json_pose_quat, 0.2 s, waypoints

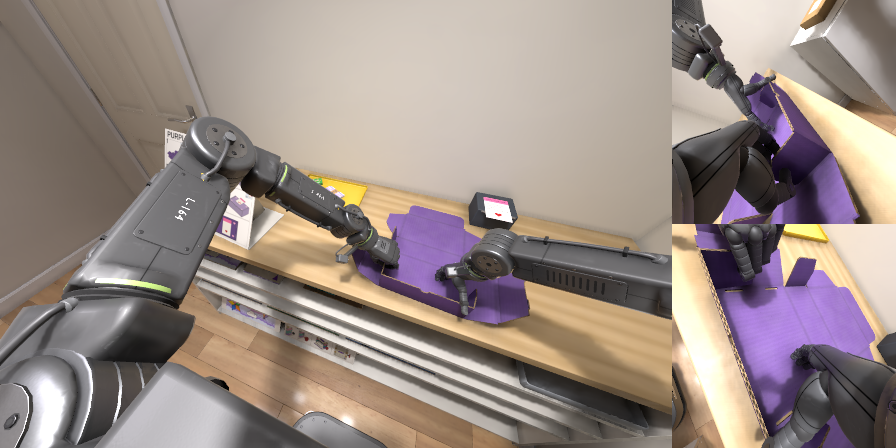R 501 -137 34, -36 -17 -92, 84 37 -40, 81, tips 12 -25 95, 17 104 95, 3 103 97, -10 104 93, -24 100 75. L 526 36 39, 26 -9 -96, 1 100 -9, 0, tips 12 -30 90, 16 -42 92, 6 -38 53, -9 -36 47, -18 -35 43. Base. Camera 129 30 567, 67 26 -70, 37 -93 0
{"right": {"position": [0.501, -0.137, 0.034], "rotation": [0.106, -0.536, -0.820, 0.172], "gripper": 0.081, "thumb": [0.012, -0.025, 0.095], "index": [0.017, 0.104, 0.095], "middle": [0.003, 0.103, 0.097], "ring": [-0.010, 0.104, 0.093], "little": [-0.024, 0.100, 0.075]}, "left": {"position": [0.526, 0.036, 0.039], "rotation": [0.132, 0.000, 0.990, -0.044], "gripper": 0.000, "thumb": [0.012, -0.030, 0.090], "index": [0.016, -0.042, 0.092], "middle": [0.006, -0.038, 0.053], "ring": [-0.009, -0.036, 0.047], "little": [-0.018, -0.035, 0.043]}, "base": [0.000, 0.000, 0.000]}

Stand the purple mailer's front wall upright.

{"right": {"position": [0.504, -0.138, 0.026], "rotation": [0.127, -0.532, -0.813, 0.202], "thumb": [0.010, -0.020, 0.097], "ring": [-0.010, 0.104, 0.094], "little": [-0.024, 0.100, 0.076]}, "left": {"position": [0.532, 0.036, 0.029], "rotation": [0.127, 0.009, 0.991, -0.046], "thumb": [0.012, -0.042, 0.083], "index": [0.019, -0.029, 0.082], "little": [-0.018, -0.034, 0.043]}, "base": [0.000, 0.000, -0.001]}
